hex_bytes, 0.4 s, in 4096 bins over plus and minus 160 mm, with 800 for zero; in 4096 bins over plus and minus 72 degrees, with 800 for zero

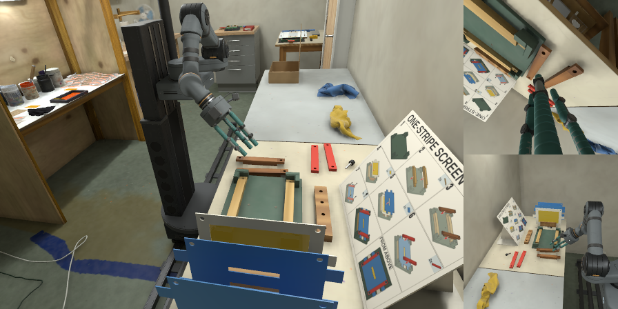R 26 483 842, 63 71 -31, -65 70 30, 44. Base. Camera 572, -4 52 85, 100 7 0

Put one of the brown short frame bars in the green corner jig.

67A8A68FF81173A726A75800800800
